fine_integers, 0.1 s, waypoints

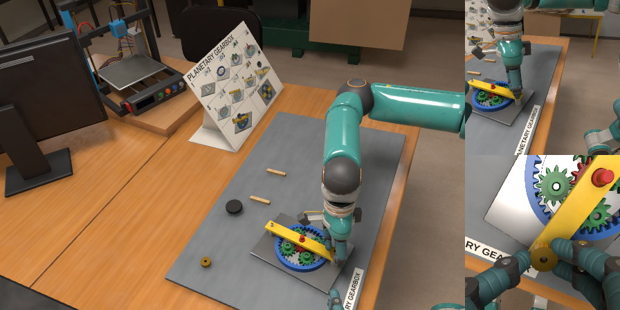R 438 -44 809, 0 0 -100, 22 -97 0, 16, tips 0 -18 146, 12 15 146, -12 16 147. L 374 170 958, -4 -96 -26, -100 5 -5, 126, tips 0 75 145, 12 -74 147, -12 -74 147. Base. Camera 474 504 1575, 22 -73 -65, -97 -20 -12
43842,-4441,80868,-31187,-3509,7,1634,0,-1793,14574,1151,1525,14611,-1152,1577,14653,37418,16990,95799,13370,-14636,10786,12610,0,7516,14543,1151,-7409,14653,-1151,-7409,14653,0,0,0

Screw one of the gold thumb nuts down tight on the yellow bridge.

43824,-4454,80903,-31121,-4053,8,2017,0,-1993,14574,1152,1825,14611,-1152,1877,14653,37427,16979,95796,13371,-14633,10784,12610,0,7515,14544,1151,-7410,14652,-1152,-7410,14652,-37,-45,0
